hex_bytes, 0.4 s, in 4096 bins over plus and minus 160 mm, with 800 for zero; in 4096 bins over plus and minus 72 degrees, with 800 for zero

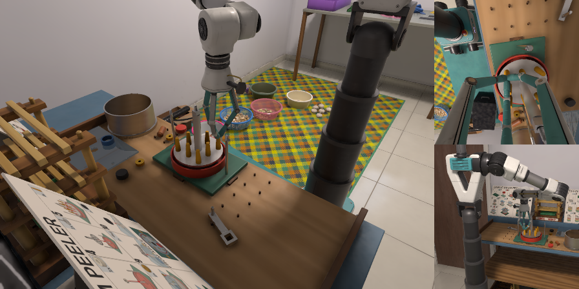R -4 446 643, 0 100 0, -98 0 -21, 0, tips 0 -4 200, 6 4 200, -6 4 199. Base. Camera 567, -1 60 80, 100 2 0

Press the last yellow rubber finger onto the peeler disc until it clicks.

8068067FC800800800EB38008357DD7C07DD7CB8477D07D6800800800
